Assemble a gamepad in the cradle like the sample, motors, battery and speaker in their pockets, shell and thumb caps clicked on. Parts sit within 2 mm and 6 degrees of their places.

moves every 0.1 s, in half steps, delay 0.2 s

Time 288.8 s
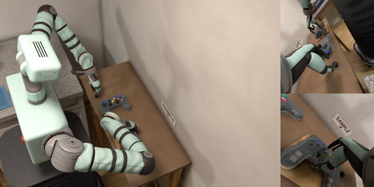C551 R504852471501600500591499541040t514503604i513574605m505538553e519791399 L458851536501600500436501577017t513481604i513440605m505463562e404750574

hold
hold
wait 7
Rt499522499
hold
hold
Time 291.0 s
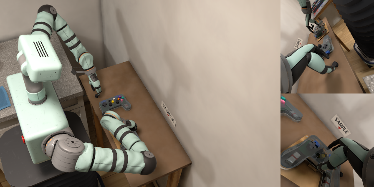C551 R504849471501600500591499541040t513503605i513574605m505538553e520790398 L458851536500600500436501577017t513481604i513440605m505463562e404750574

hold
R498502496
R498504496
R500504497
R500504497
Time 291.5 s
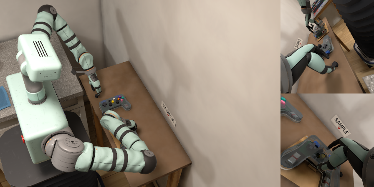C551 R504850471501600500591499541040t513503605i513574605m505538553e520790399 L458851536500600500436501577017t513481604i513440605m505463562e404750574

R500506497
R500508497
R500508497
R498506499
R497502498
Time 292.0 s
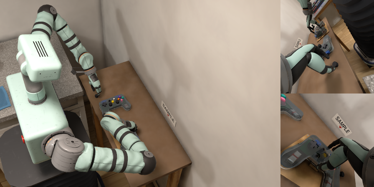C551 R504852471501600500591499541040t513503605i513574605m505538553e519791399 L458851536500600500436501577017t513481604i513440605m505463562e404750574

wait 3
R498498499
hold
Rt502517500i501484499
Rt501506500i500495500
R498500496t500499500i500501500
Rt500499500i500501500
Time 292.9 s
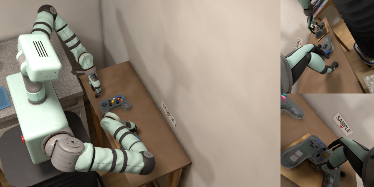C551 R504853471501600500591499541042t513503604i513576605m505538553e519791399 L458851536500600500436501577017t513481604i513440605m505463562e404750574

R498496499t500498500i500501500
Rt500498500i500501500
R500494497t500495500i500505500m500500501
R500486497i500506500m500499505
R500480497m500500505
R500480497m500500505
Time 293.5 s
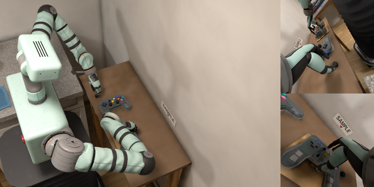C551 R504852471501600500591499541050t513497604i513581605m505537555e519791399 L458851536500600500436501577017t513481604i513440605m505463562e404750574

R500482497t500503500i500496500m500500506
R498488499t500509500i500490500
R498492499t500512500i500488500
Rt500511500i500489500
R501498496t500503500i500497500
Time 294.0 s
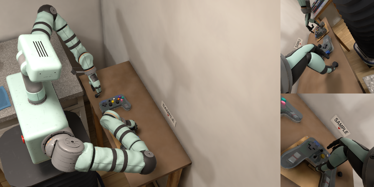C551 R504849471501600500591499541042t513502605i513576605m505537562e520790399 L458851536500600500436501577017t513481604i513440605m505463562e404750574

Rt500509500i500491500m500500498
R498500496t500502500i500497500m500500499
Rt500503500
Rm500500501
R500498497i500501500
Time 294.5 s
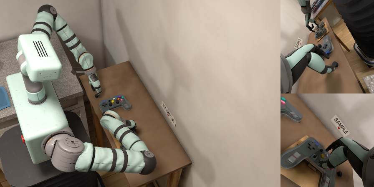C551 R504849471501600500591499541027t513512605i513566605m505537562e520790398 L458851536500600500436501577017t513481604i513440605m505463562e404750574

R500500497
R500504497
R498508499
R500512497
R498516496
R498522496499500502500t501500500 L501498498
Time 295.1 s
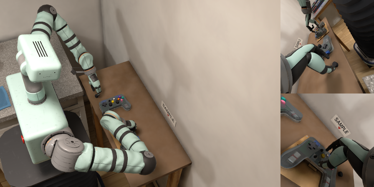C551 R504850471501600500591499541027t512512604i513566605m505537562e520790398 L457851536501600500436501577017t513481604i513440605m505463562e404750574

R500526497
R501526496
hold
hold
R498518496t502498501i501502501e499504504 L503512500502500501500
R498508496i501503501 L503526500t500497500i500503500
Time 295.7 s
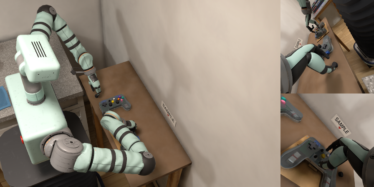C551 R504850471500600500591500541027t512512604i512566605m505537562e519790398 L457851536501600500436501577017t513481604i513440605m505463562e404750574

R498496496t502497501 L503528500t500495500i500505500
R498486496t502496501 L501522498i500506500
R498480496t500499500i500503500 L500512497t500496500i500506500
R498480493i500500499 L497502498t500496500i500506500
R506482479 L497498498i500504500
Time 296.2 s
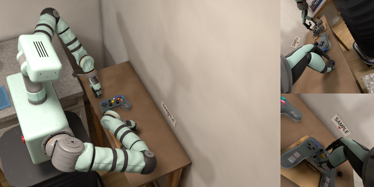C551 R504848471500600500591500541031t514509605i513569606m505537562e520789399 L458858536500600500436500577011t513477604i513445606m505463562e406755574

R515484461 L498496496t500499500i500503499
R529492436 L500486497t501495499i501507498m500501499
R539498414e506468406 L500470497t500493498i501508497m500500497
R545498399e497460392 L501448496t500491498i501509498
R547496393e488454385 L502432491i501508498m500500497
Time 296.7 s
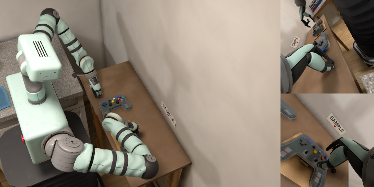C551 R509845461500600500591500541031t513510605i513569605m505537562e522783384 L458856536500600500436500577008t513476605i513448605m506463562e405753574

R546498391e477450389 L510446477t501491498m500500497
R546498397e469448396 L522472461t501492498
R541498410e466452413 L542488436
R533500427e469460436 L556496414m500500497
R522500451 L563498402
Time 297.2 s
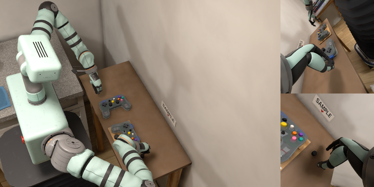C551 R522845432500600500591500541031t513510605i513569605m505537562e516770354 L462845530500600500436500577007t512475605i513449606m506463557e414742571

R511502476 L565498396
L564496393e628490422
R498498499 L563496395e617494411
L563498395
L565496396
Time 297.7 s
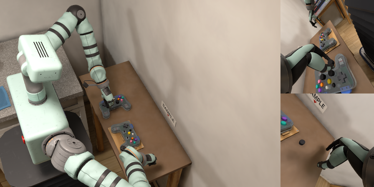C551 R526846424500600500591501541031t513510605i513569605m505537562e512767349 L480845503499600501436499577007t512475605i513449606m506463554e450739553

L559500404
L553498415
R497496500 L536498440
L521500466
L508504486
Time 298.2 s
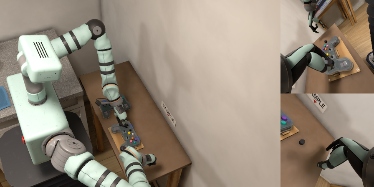C551 R526846423500600500591500541031t513510605i513569605m505537562e512766349 L496845477499600501436499577007t512475605i513449606m506463554e467739530

L500506497
hold
hold
hold
hold
